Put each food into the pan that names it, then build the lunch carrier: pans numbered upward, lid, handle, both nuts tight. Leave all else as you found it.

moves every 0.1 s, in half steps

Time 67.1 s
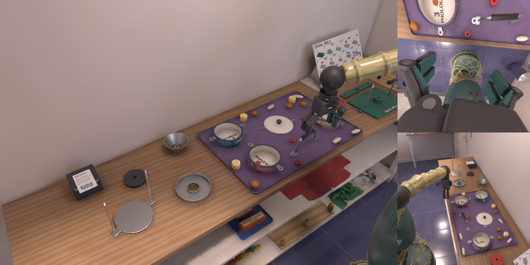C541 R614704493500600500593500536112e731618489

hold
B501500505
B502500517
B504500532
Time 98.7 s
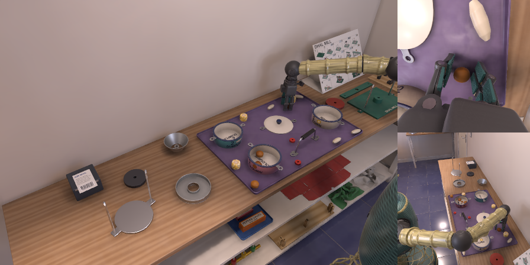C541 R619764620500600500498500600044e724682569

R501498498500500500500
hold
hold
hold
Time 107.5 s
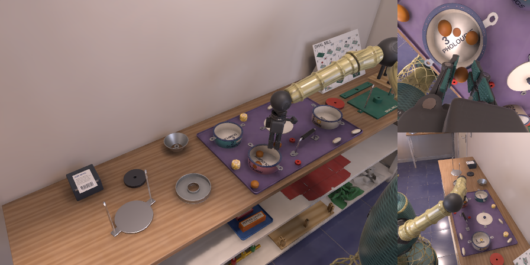C541 R578743514500600501520499598032e688649543

R485524465497482501500
R496516486
R499506496499498502500
hold
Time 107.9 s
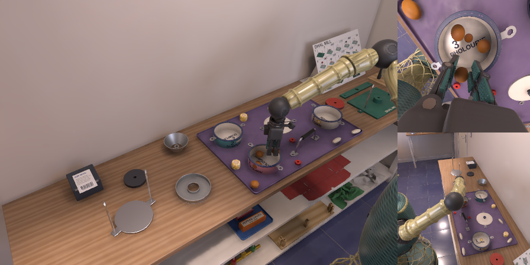C541 R576746509500600500512500599032e684650542

hold
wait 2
R500498500
hold
R499498502
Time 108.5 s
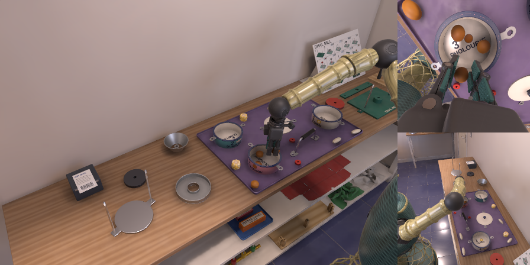C541 R576746509500600500511500599032e684650543

hold
R500500500
hold
hold
R501516498
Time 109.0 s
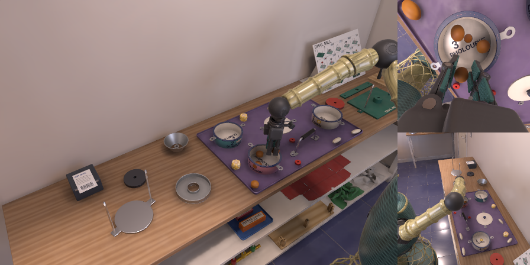C541 R576747509500600500512500599032e684650543

R501534498
R500554500e481520510
R500566500e478526514
R500558500e482522509
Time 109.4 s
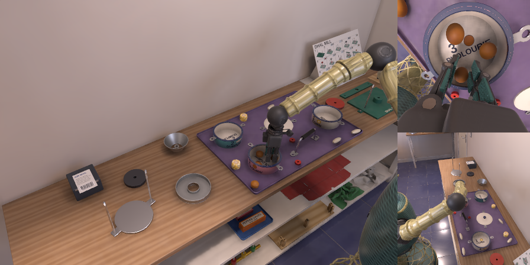C541 R576759509500600500512500599032e681654544

R501538498500500500508e488514504
R501516498
hold
R500502500
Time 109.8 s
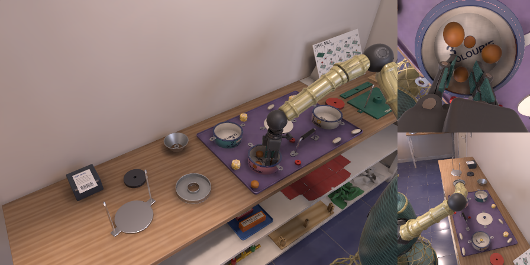C541 R576762509500600500512500599040e679656545

hold
hold
hold
R500478500
R500454500
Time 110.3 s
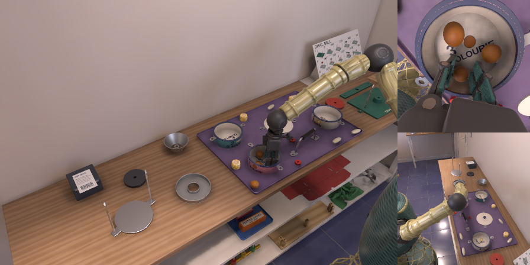C541 R576761509500600500512500599040e679655545

R498424495e520476490
R492406487500498500510e519474488
R472416460498496499500
R451442428494492500500
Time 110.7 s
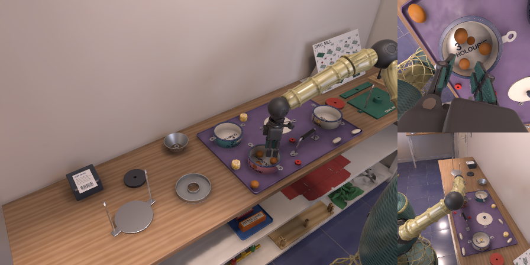C541 R573743506500600499510501599050e682649541

R434486405492490499500e427502466
R432522398492488499500e411520469
R438538406494488500500e411526469
R445536415493490502500e421526470
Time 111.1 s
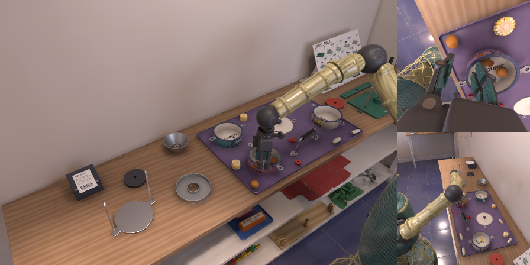C541 R559745485501600494502506600050e664651533

R458526434495494502500e443520476
R472518458496496501500
R488510479
hold
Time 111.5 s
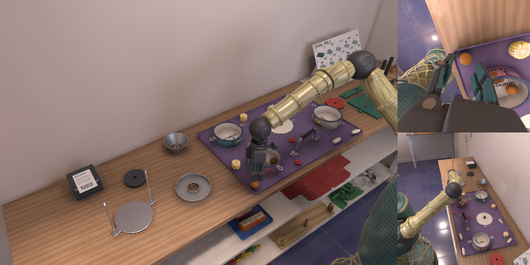C541 R553749475501600491498509600050e655655529

R500500500
hold
hold
hold
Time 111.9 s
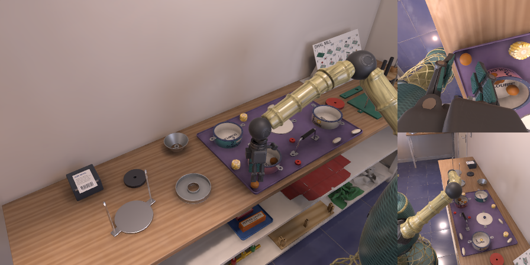C541 R553749475501600491498509600050e655655529

R500514500
R500530500
R500546500
R502554501e485520507
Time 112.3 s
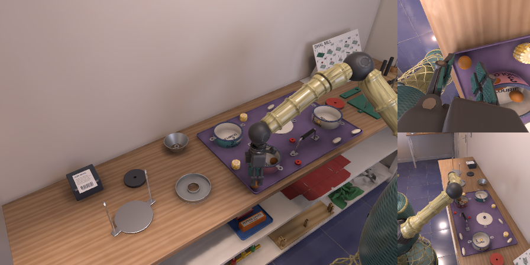C541 R553756475501600491498509600050e653656530

R503548499e487520508
R502534501e490514503
R500516500e496506501
Re498502499
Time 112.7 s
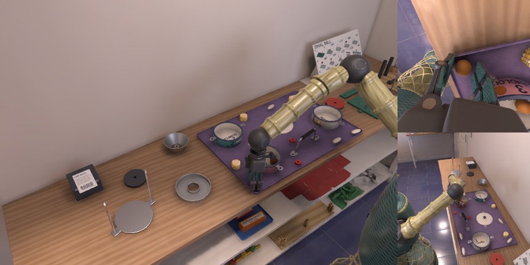C541 R553763475501600491498509600050e651660531

hold
R501500498500500500481
hold
hold
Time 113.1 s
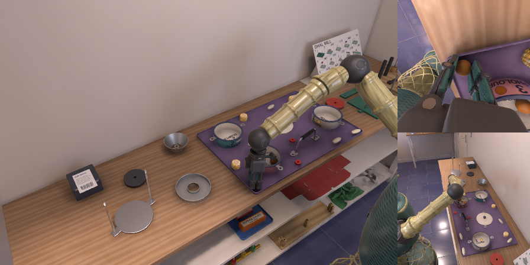C541 R553763475501600491498509600033e651660531

hold
hold
hold
R500480500
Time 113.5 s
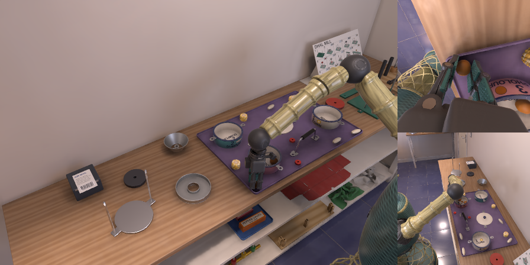C541 R553762475501600491498509600031e651660531

R501456504502500501497
R509430516502496501496e532476505
R520416535502490501509e548476519
R537434568504482499500e565482533
